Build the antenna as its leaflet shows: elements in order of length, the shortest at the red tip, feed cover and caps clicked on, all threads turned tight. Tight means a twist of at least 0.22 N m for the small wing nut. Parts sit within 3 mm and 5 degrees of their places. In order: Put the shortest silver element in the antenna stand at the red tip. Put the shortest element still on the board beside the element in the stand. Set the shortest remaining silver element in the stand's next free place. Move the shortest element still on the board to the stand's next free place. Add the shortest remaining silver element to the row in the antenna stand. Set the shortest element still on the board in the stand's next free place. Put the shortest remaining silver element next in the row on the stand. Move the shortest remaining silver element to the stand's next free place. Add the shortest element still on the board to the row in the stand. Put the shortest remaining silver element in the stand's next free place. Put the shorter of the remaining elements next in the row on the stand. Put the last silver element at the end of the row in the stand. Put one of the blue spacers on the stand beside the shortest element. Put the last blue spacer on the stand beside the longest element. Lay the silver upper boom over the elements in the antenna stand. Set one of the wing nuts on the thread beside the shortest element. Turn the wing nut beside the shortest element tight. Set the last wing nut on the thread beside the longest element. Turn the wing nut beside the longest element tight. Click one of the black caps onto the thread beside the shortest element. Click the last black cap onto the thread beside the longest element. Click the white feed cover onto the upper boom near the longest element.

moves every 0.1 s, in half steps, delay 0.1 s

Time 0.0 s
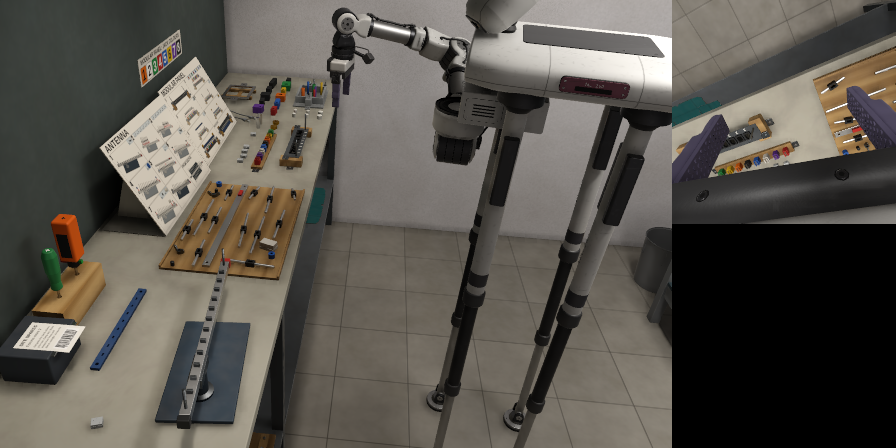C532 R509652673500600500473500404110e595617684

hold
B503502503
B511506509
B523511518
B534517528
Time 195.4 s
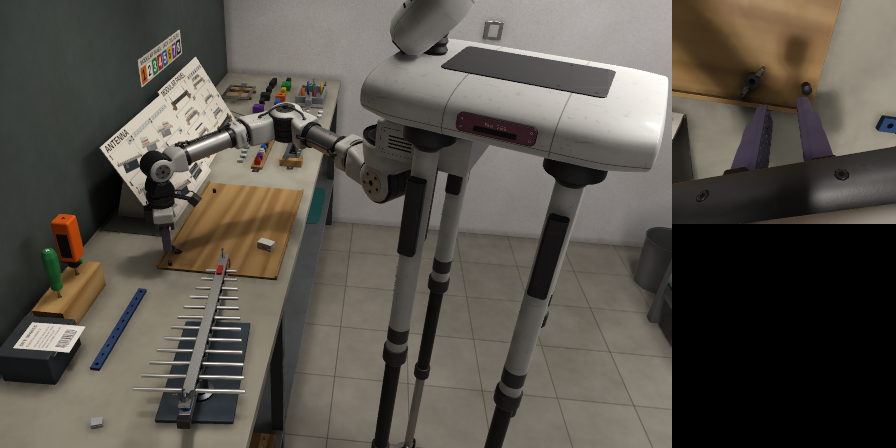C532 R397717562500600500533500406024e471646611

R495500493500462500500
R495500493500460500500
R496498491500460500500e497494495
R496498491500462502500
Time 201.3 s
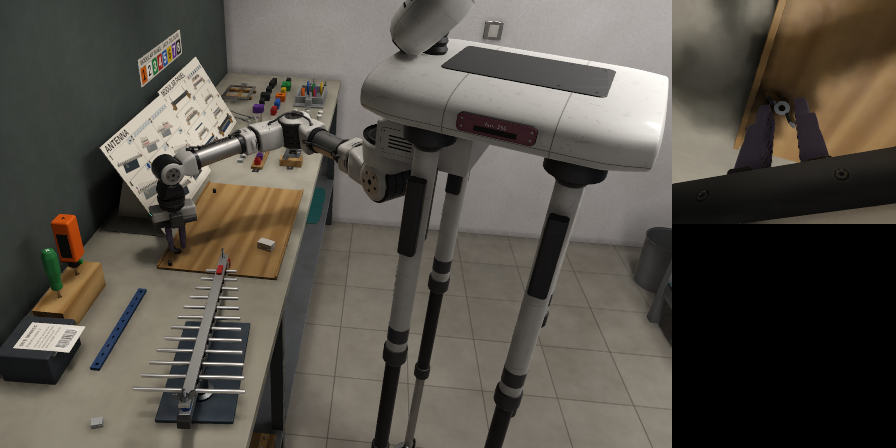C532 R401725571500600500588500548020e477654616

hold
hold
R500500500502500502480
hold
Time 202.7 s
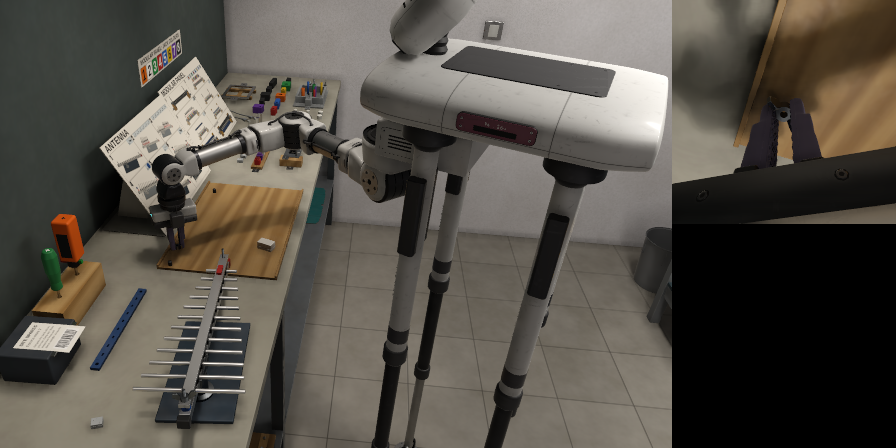C532 R401722570500600500587500548013e478654617

R541414462500478500500e512450509
R553422446500470500500e507460504
R560426439500464498500e509460504
R565430438500464498500e504464499
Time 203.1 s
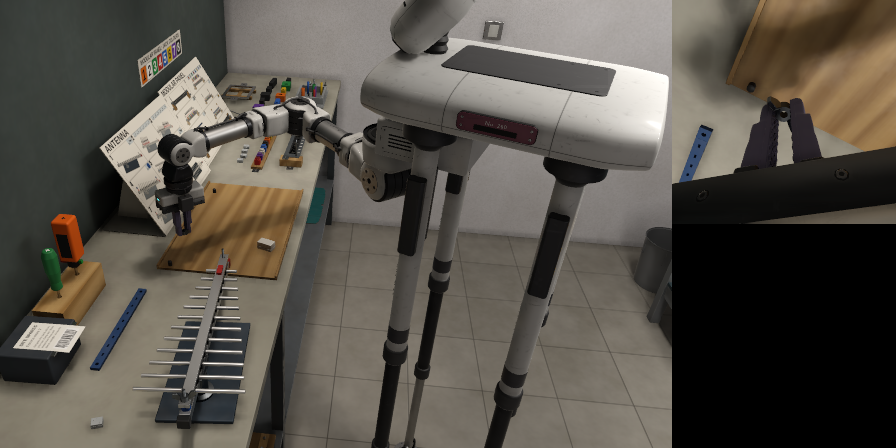C532 R410704561499600500578501563013e480644618

R567432437500464498500e503464497
R568436433500464500500e499468494
R571448427500464500500e492474488
R573458426500466498500e487478485
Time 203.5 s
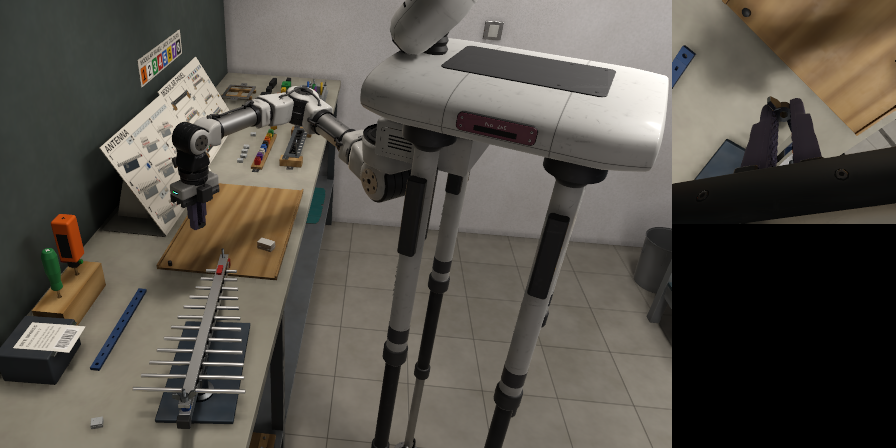C532 R424690547499600500559500581013e481637618

R573476428498470498500e483484482
R565492434498478498500
R547510453500488500500
R526520473500496500500
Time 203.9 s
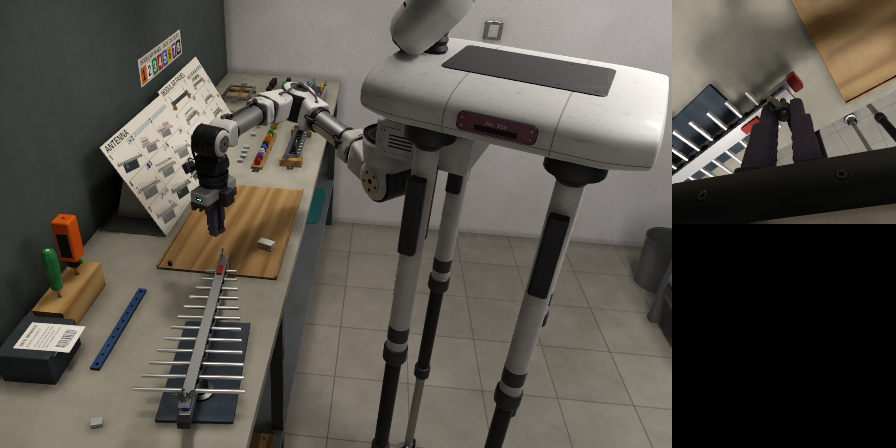C532 R438686533500600500543500590013e477633614

R510518490
hold
hold
hold
R502510500
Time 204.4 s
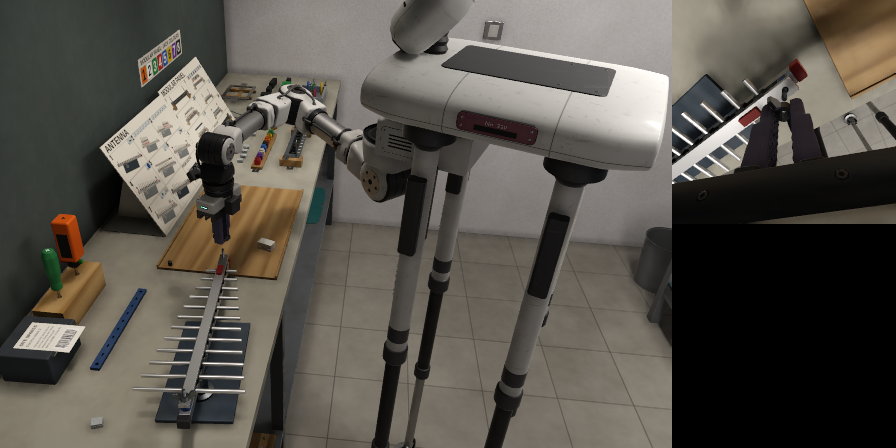C532 R440689531500600500542500591013e476635613

R504520501
R502524500
R500522500
R500522500
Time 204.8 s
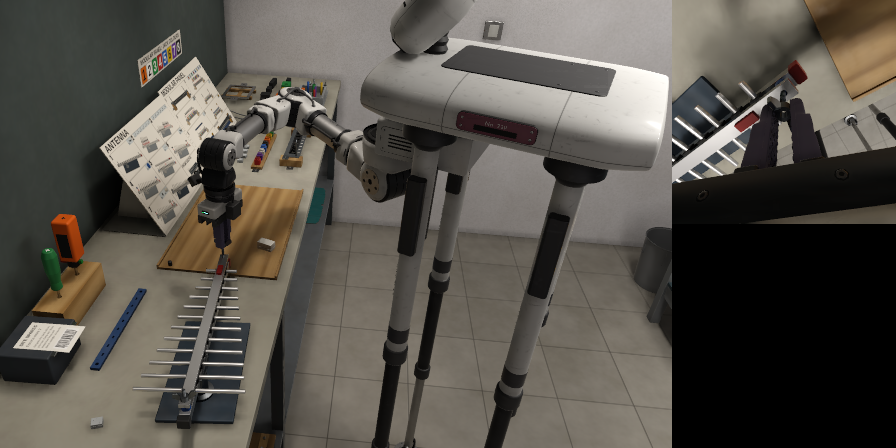C532 R440693531500600500542500591013e476636614

R500520500e502502502
hold
hold
hold
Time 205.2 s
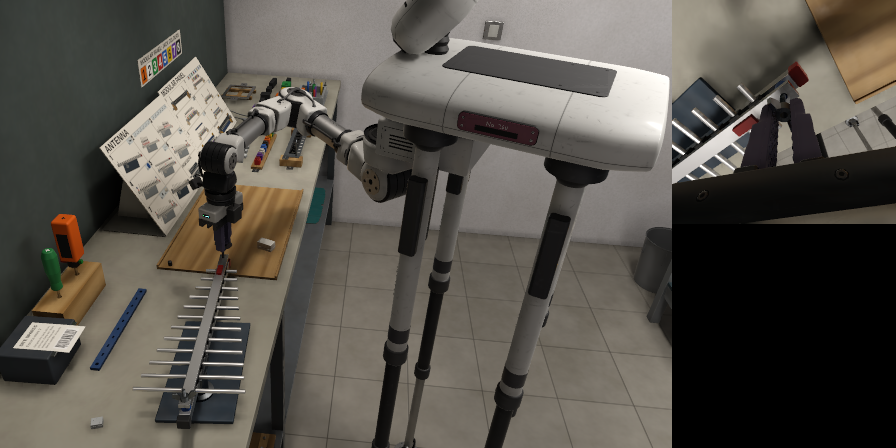C532 R440695531499600500542500591013e476637614

R498506502
R496500501
hold
R498502500
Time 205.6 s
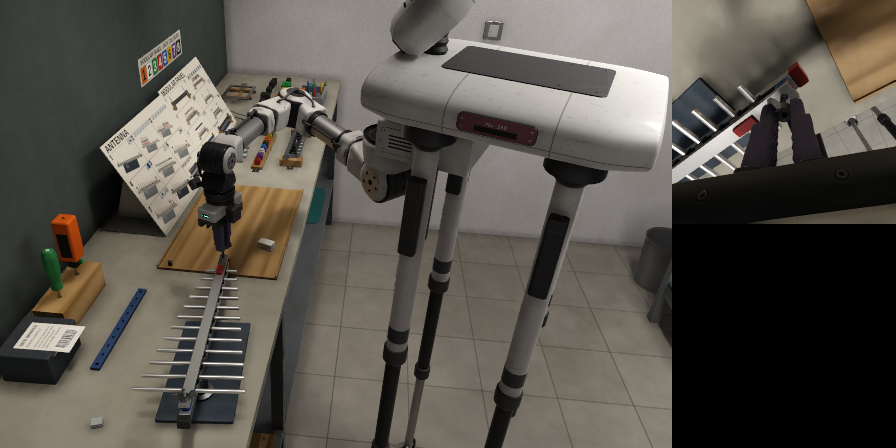C532 R440695531500600500542500591013e476637614

R500506500
R500508500
R500506500
hold
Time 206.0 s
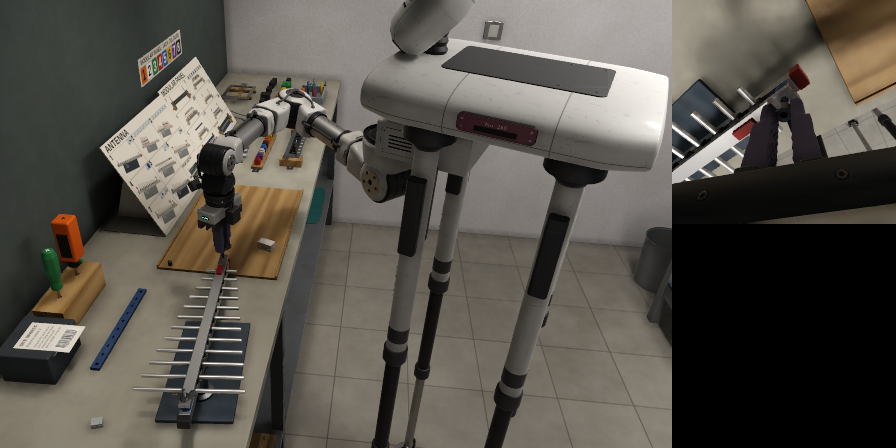C532 R440696531500600500542500591013e476637614

hold
R500510500
R500518500
R500522500
R500520500498508500500
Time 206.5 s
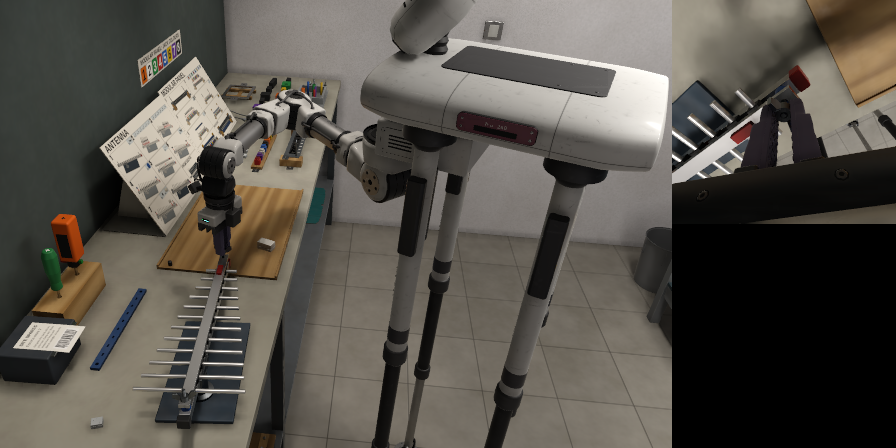C532 R440698531500600500542500591013e475639614

R500514500498546500500
R500506500500588500500e500486498
R500504500500610498500
R500504500500616498500e502482500
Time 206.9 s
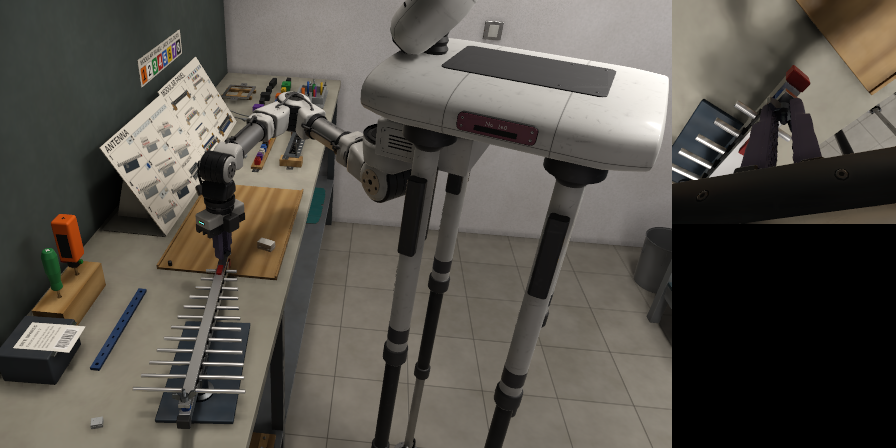C532 R440700531500600500568500574013e475639614

R500504500500618500500e502478498
R500504500500618500500
R500504500498616498500e503480497
R500504500498616500500
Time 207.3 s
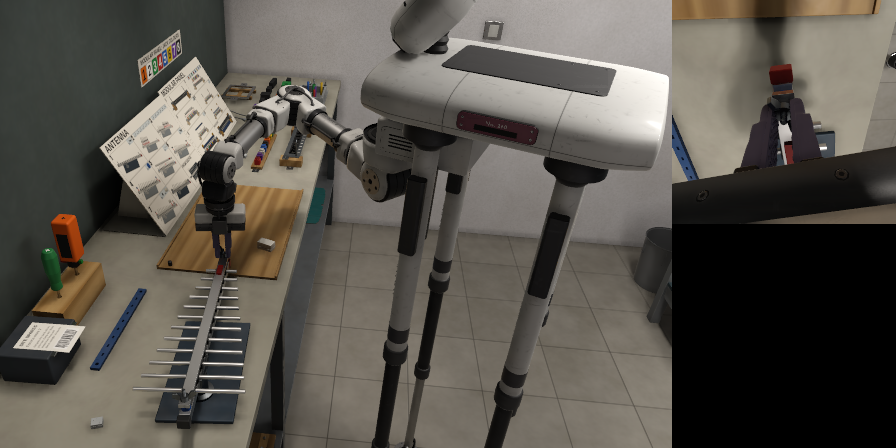C532 R440700531500600500600500500013e476635613

R500504500498618500500e505478497
R502504500500610500500
R502504500500572498500
hold
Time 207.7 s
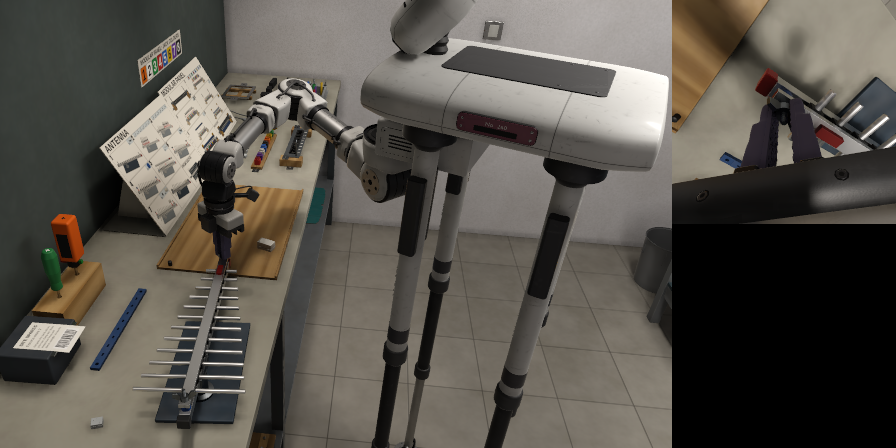C532 R440700531499600500569501428013e476630612

hold
hold
R502504500500502500531
hold
hold
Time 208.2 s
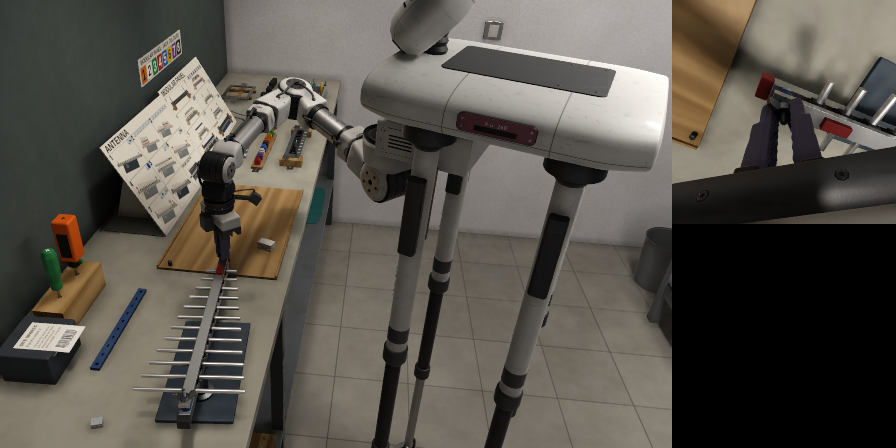C532 R440700531499600500559500419013e476630612

R500502500
hold
hold
R497494503
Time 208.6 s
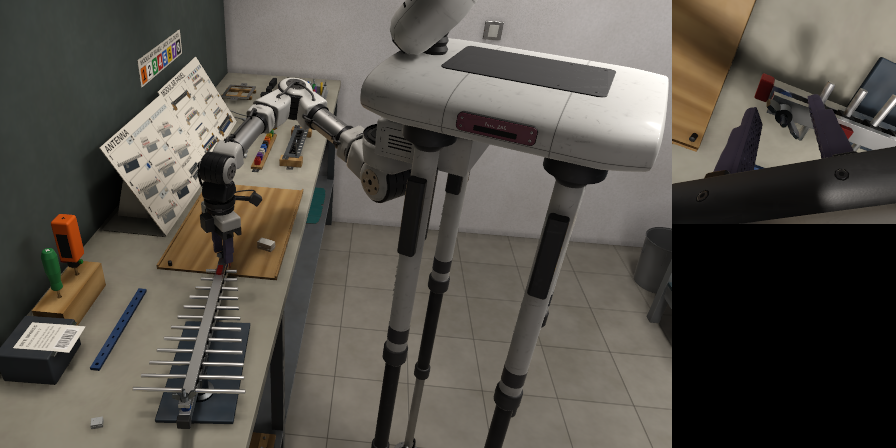C532 R440701531500600500559500419044e476630612

R491484512
R479482510500494500500
R466490495500484500500e486498487
R460498487500476500500e478500479
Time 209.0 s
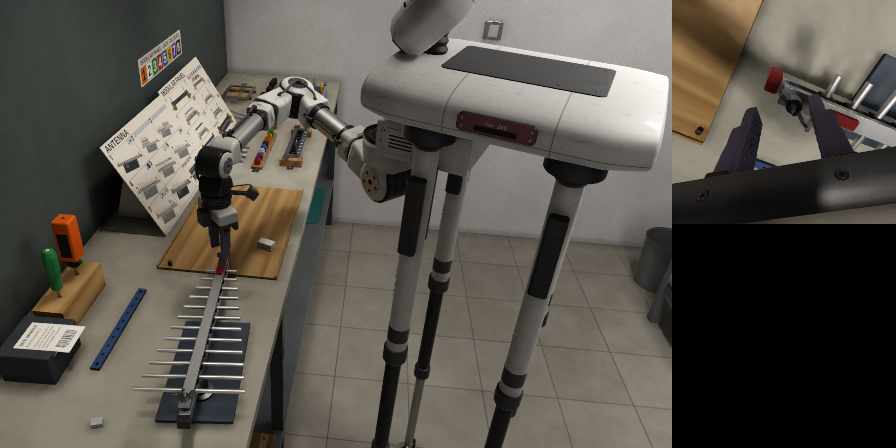C532 R437698532500600500561500421044e477629613

R460500495500474500500
R470500514500474500500
R482500527500474500500
R496500536500474502500
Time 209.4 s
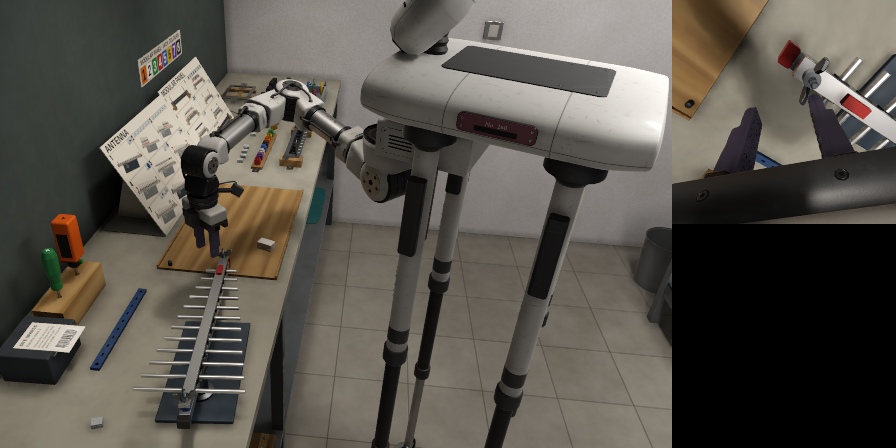C532 R430698532500600500575500434045e474631610

R510500537500474502500
R524500532502474500500
R532502521502474500500
R534502503500474500500e516496512
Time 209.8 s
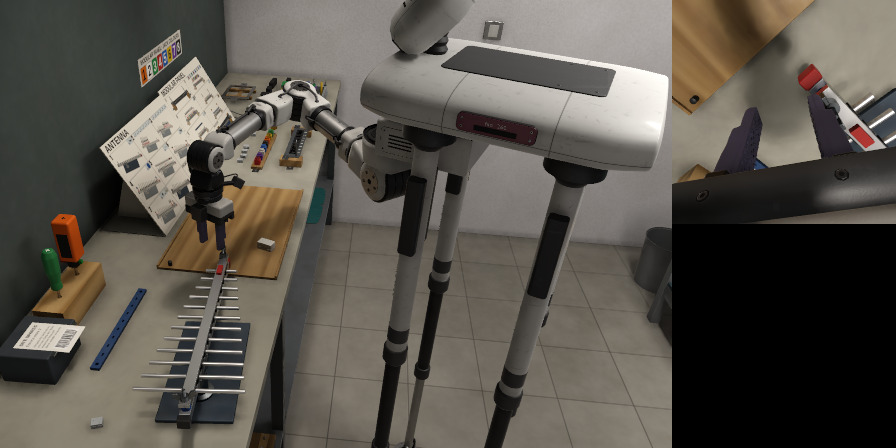C532 R433698539500600500586500449044e479632615

R530500484500472500500
R521500468500472498500
R510500455500474498500
R497500448500474500500
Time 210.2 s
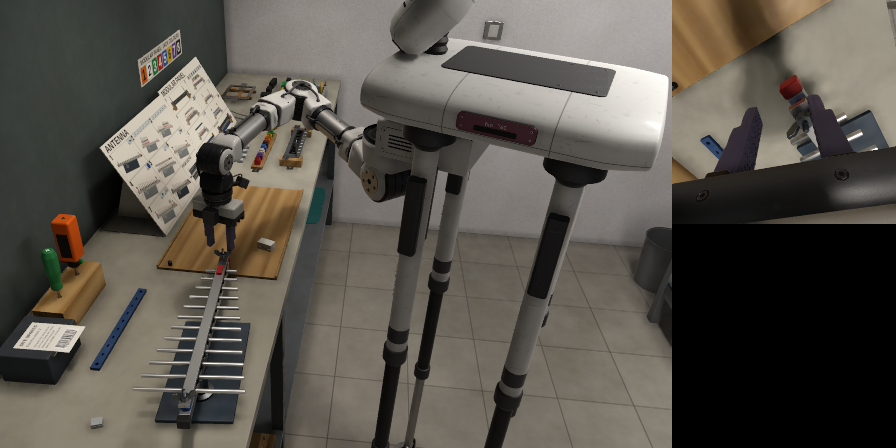C532 R438698535500600500594500466044e480632616

R485500448500474500500
R474500458500474500500
R466500476500474500500
R466500497498474500500e488502487
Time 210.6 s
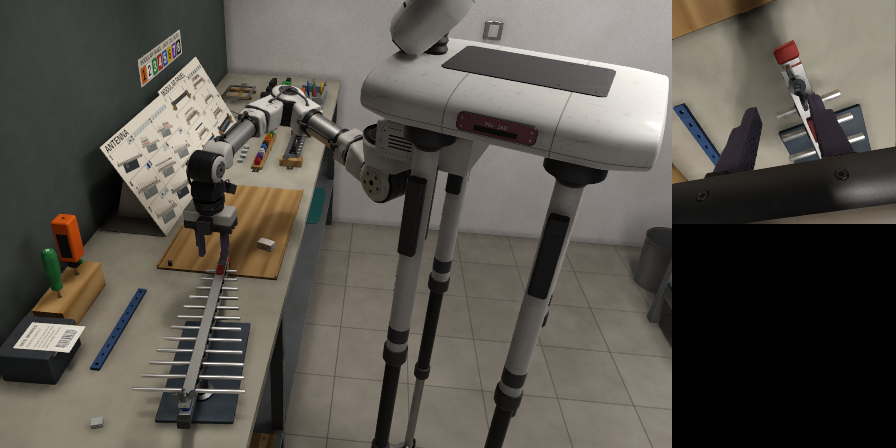C532 R434698526500600501599500485044e472634609

R468500514498474500500e502502502
R478500528500474502500
R490502539500474502500
R502500539502474502500
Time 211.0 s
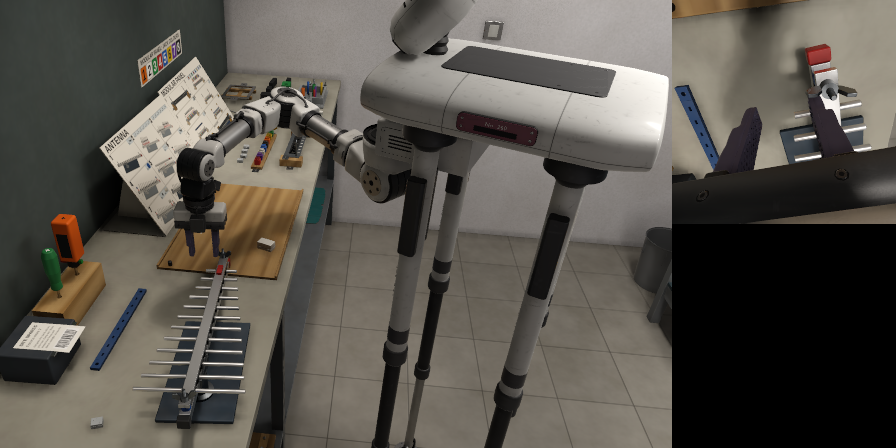C532 R429698529500600500600500504044e471635608

R515500536502474500500
R526500520500474500500
R534502503500474500500
R536500483500474500500
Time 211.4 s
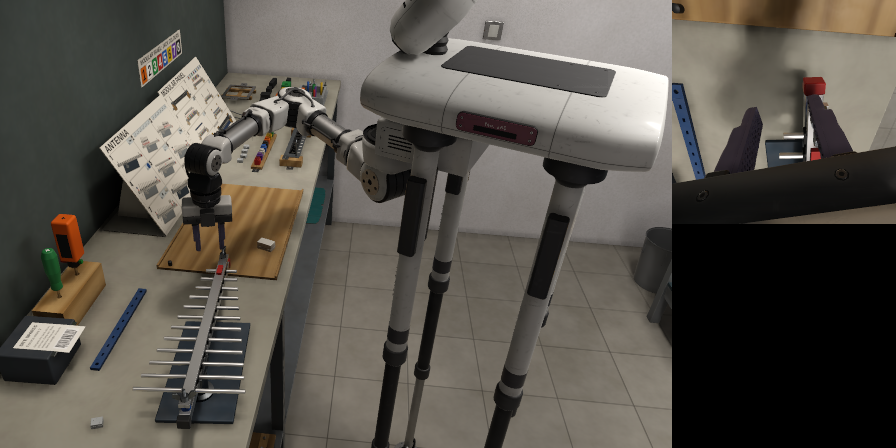C532 R432698535500600500598500522044e476636614

R534500466500474500500e487492485
R526500455500474498500e475492474
R515500448500474498500
R502500451500474500500
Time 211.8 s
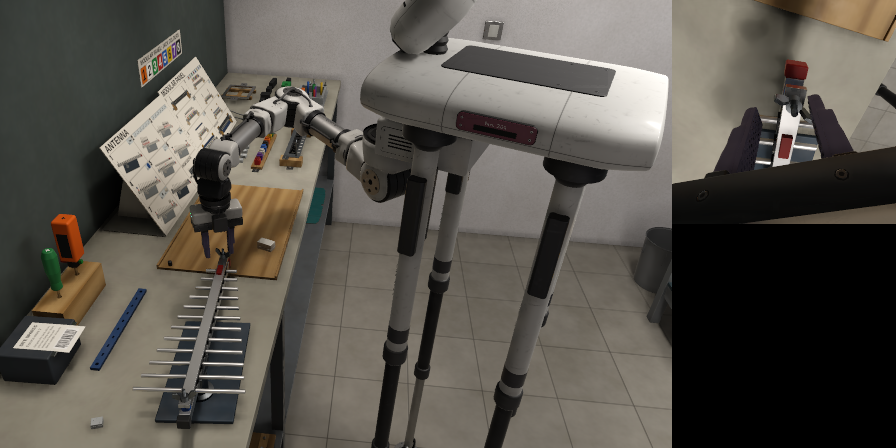C532 R438698528500600500592500540044e474636612

R488500463500474500500
R476500478500474500500
R466500495500474500500
R464500513500474500500
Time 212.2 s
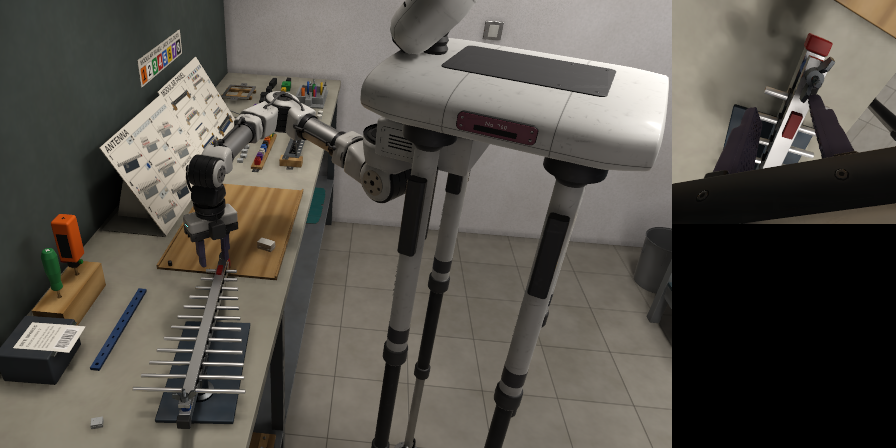C532 R435698522500600500582500557045e468637606

R468500526500474502500
R478500534500474502500
R492502537500474500500e521502525
R510502529500474500500e523496525
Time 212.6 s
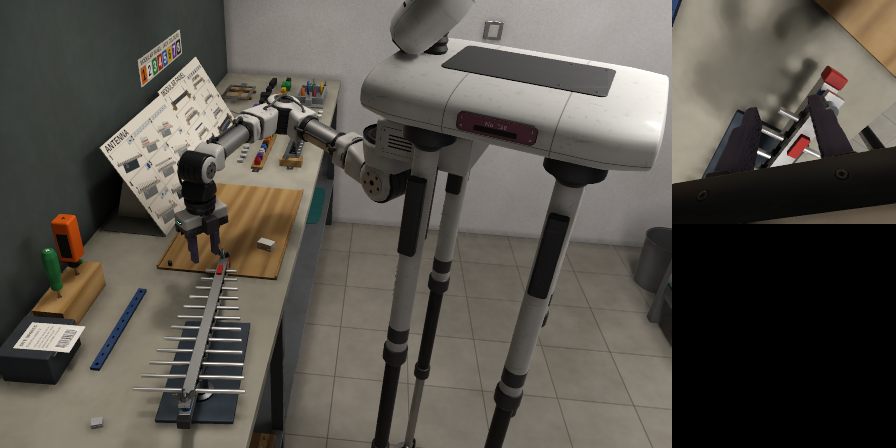C532 R430698527500600500570500571044e469639607

R526500520500474500500
R540500507500474500500
R548500494500474500500
R547500480500474500500
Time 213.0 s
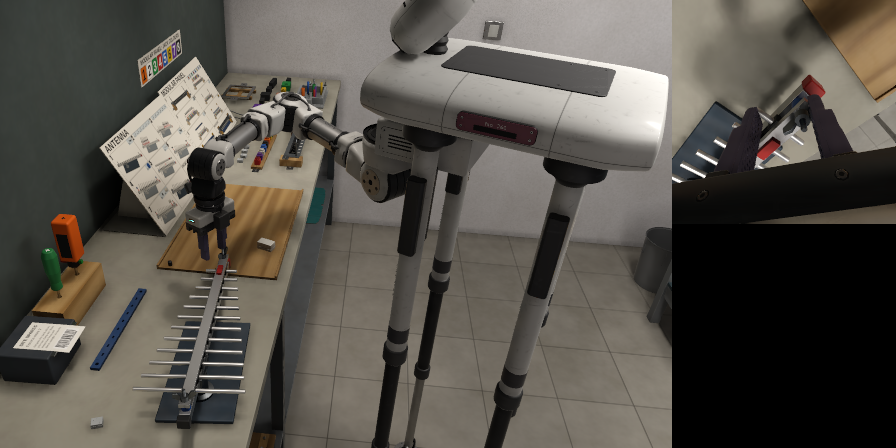C532 R436698530500600500556500583044e473639612

R542500468500474500500
R529500461500474500500
R510500461500474500500
R490500469500474498500e475498472
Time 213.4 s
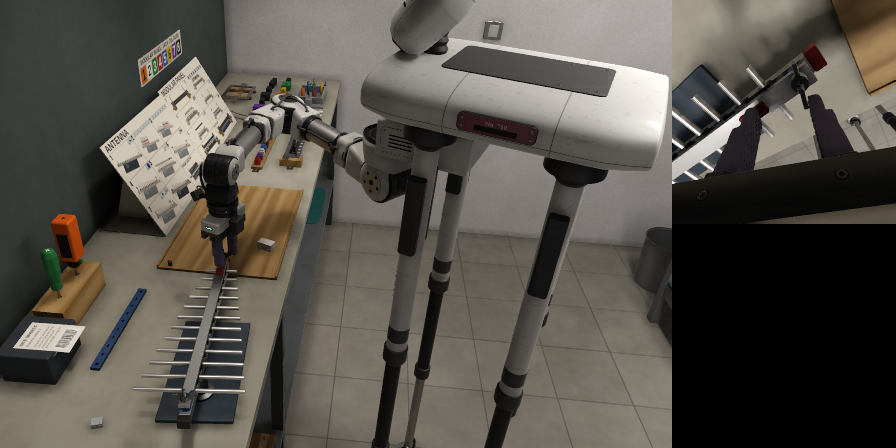C532 R443698523499600500539500592045e471640610

R474500478500474500500e480498477
R465500490500474500500e487502485
R460500504500474500500e495508497
R464500515500474500500e503508507
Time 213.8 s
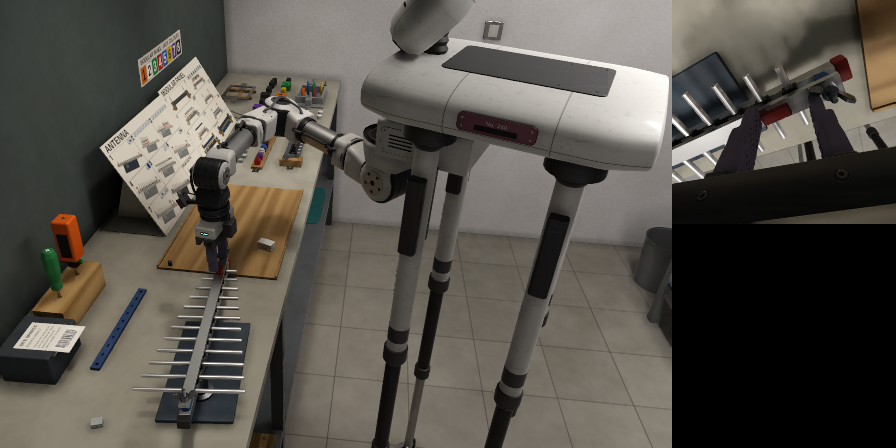C532 R438698520500600500521500598044e467640605

R472502525500474502500e511506515
R493502531500474502500e518504520
R511500533500474500500
R529500529500474500500
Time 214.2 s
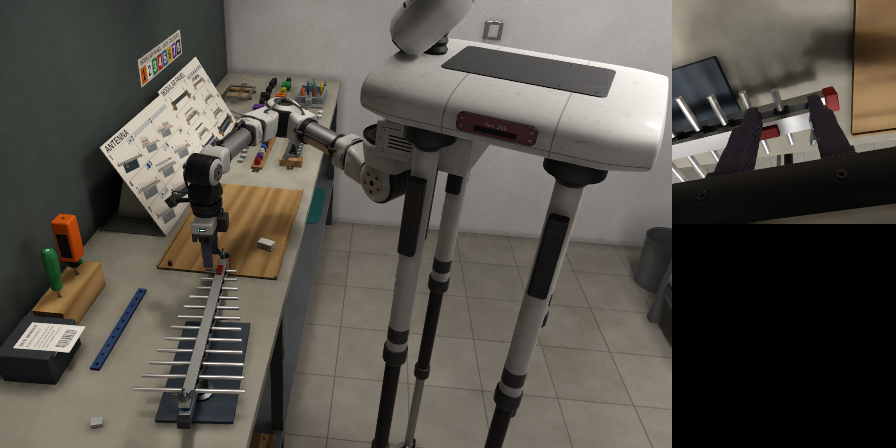C532 R434699525500600500502500600043e469641607

R543500520500474500500
R536500514500480500500
R514502519
R494506517
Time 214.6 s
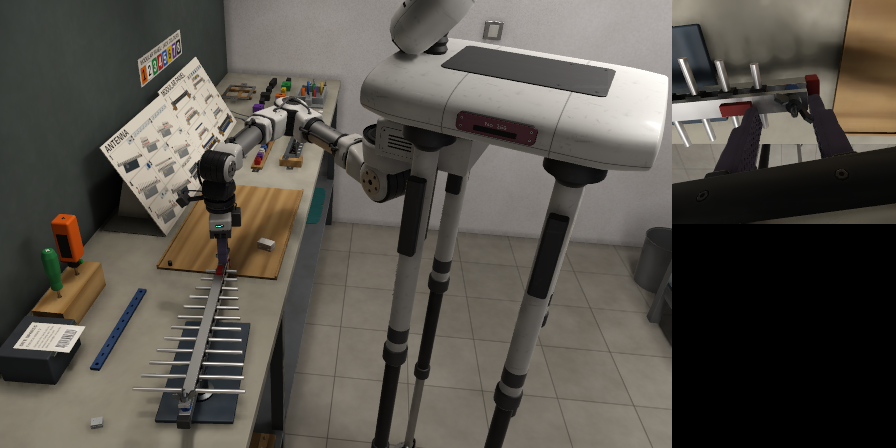C532 R441699529500600500486500599044e474643613

R492514510
R498514502
hold
hold
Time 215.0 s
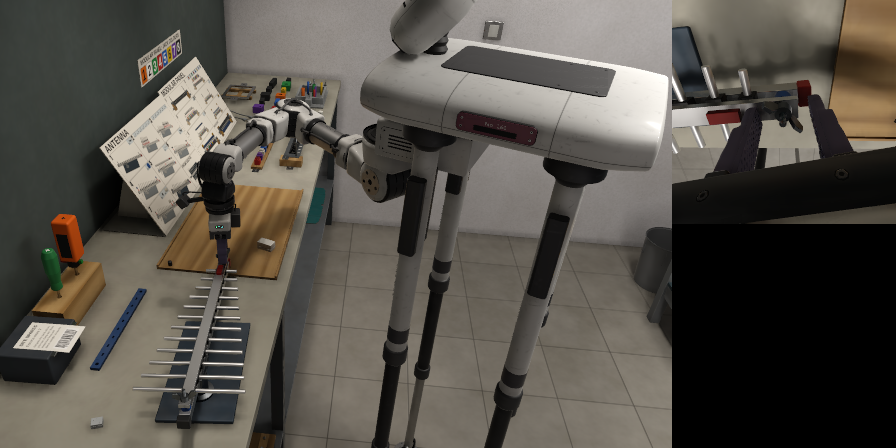C532 R440701531500600500486500599044e475644614

R500500500500498500460
R500500500500498500460
R500500500500500500460
hold
R500500500500500500468
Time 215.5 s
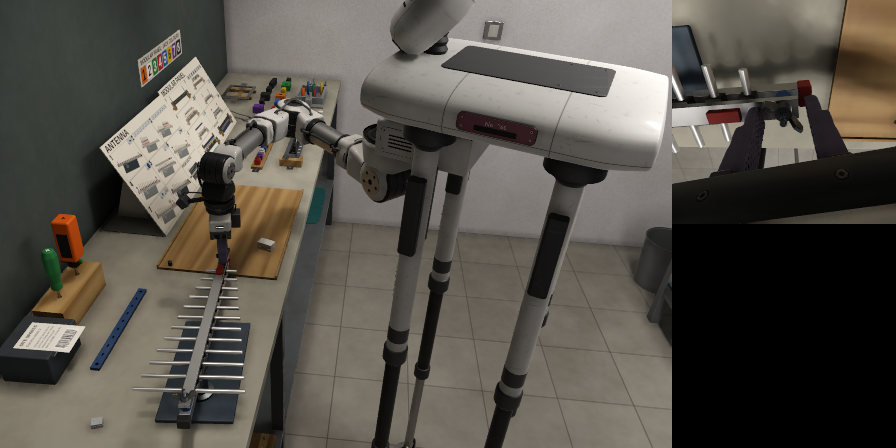C532 R440701531500600500485500599032e475644614

hold
hold
hold
R500500500500508500500e500494500
R500500500500546500500e500486498
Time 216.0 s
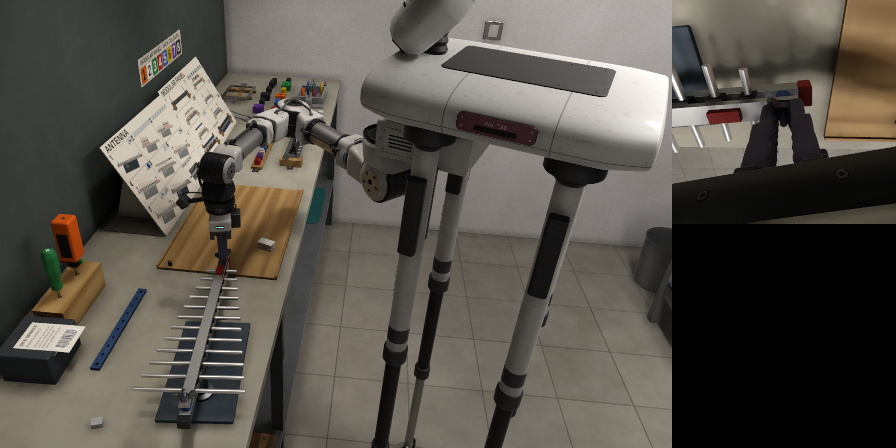C532 R440701531500600500486500599013e475644614

R500500500500588500500
R500500500500610500500e502488500
R500500500500616500500
R500500500500616500500e502482500
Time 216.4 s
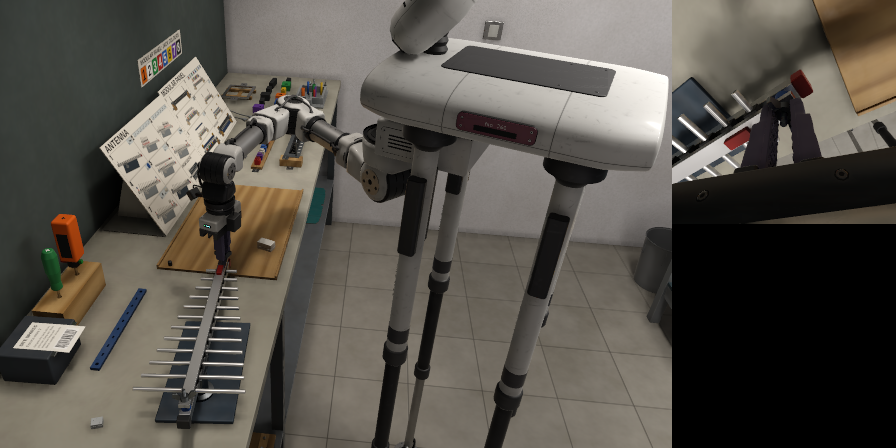C532 R440701531500600500545500589013e475642614

R500500500500608498500
R500500500498570498500
R500500500498530500500
hold
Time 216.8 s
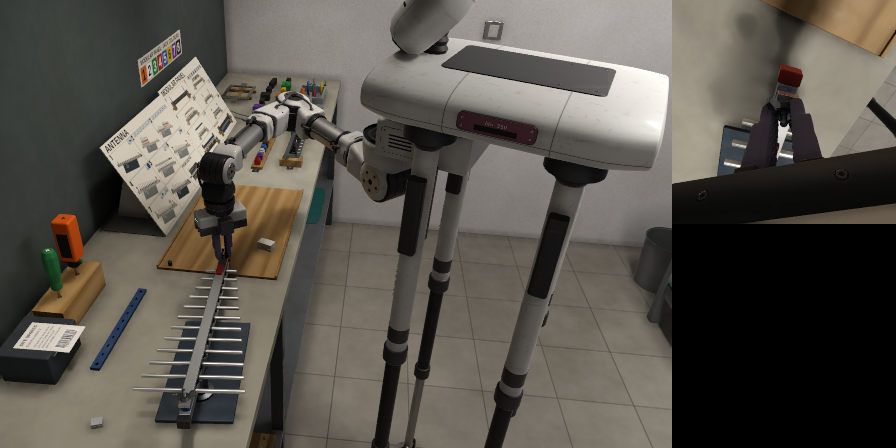C532 R440701531500600500588500548013e475639614

R500500500500504500500
hold
R500500500500504500513
hold
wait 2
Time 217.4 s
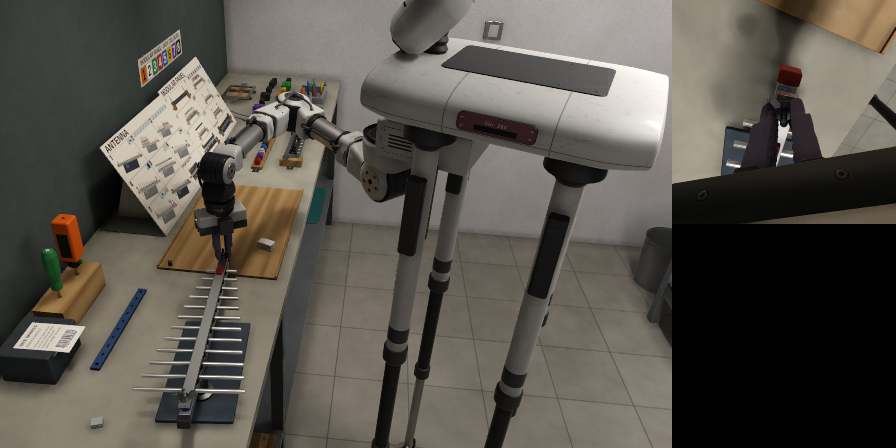C532 R440701531500600500588500547014e475640614

hold
hold
R500498500
R500482502e502484498
R499464506e508474502
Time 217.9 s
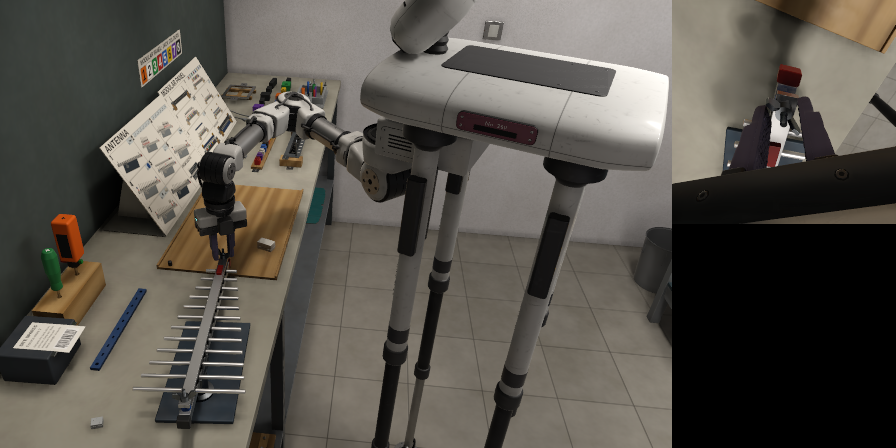C532 R440701531500600500589500545026e475640614

R494450527
R487448552500502500495
R479466579500508500500
R475492597500512500500
